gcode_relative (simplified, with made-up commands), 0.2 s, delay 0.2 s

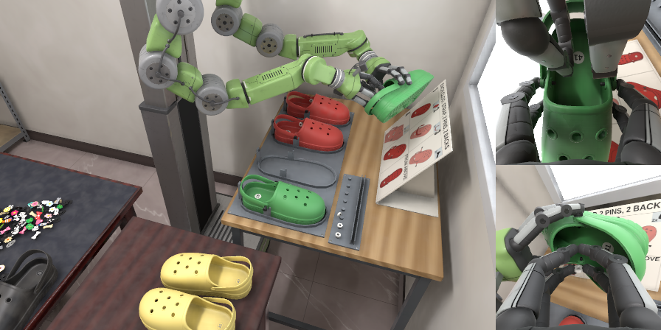R 593 88 291, 82 39 -42, 29 -91 -29, 0, tips 18 -7 146, 18 6 145, -18 13 146, -18 -14 146. L 643 115 283, 63 -71 -32, -29 16 -94, 110, tips 19 62 148, 18 -63 149, -18 -54 147, -18 53 147. Base. Camera 571 -1011 898, -28 70 -66, 94 34 -3

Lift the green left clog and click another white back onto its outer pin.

T1 G91 G1 X2.0 Y0.4 Z-0.4
T2 G91 G1 X0.0 Y0.0 Z0.0 A0.0 B0.0 C0.0 S94.3
T2 M100 (index) 0.0 -1.0 1.0
